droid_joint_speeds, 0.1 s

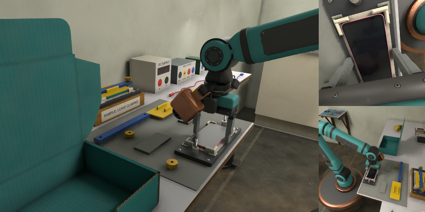R joints 22 -23 133 0 69 -91, 379 -129 831, 0 0 -100, -93 36 0, 84. Camera 386 539 1160, 20 -91 -36, -97 -23 3

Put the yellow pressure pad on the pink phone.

[0.00, -0.06, -0.17, 0.00, 0.23, 0.00, 0.24]
